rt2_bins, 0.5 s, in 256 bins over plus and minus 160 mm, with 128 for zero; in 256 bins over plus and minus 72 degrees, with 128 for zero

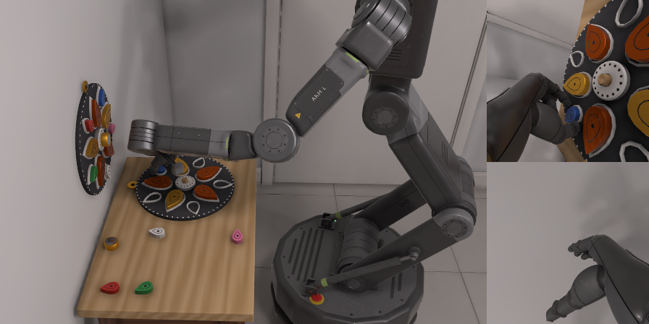R 549 -41 1311, 62 76 -20, 78 -61 11, 96, tips 15 -12 123, 21 106 124, 4 106 125, -13 107 122, -28 104 102. L 521 304 788, 39 -14 -91, 34 94 0, 16, tips 14 -25 125, 15 -68 125, 7 -44 65, -10 -42 58, -21 -41 52. Base. Camera 0 1349 1685, 21 -76 -61, -96 -27 0

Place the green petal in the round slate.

0 128 128 128 128 128 128 0 128 128 128 128 128 128 128 128 128 128 128 128 128 128 128 113 171 163 128 128 145 185 129 131 128 128 126 128 128 128 133 127 128 132 129 130 132 128 128 128
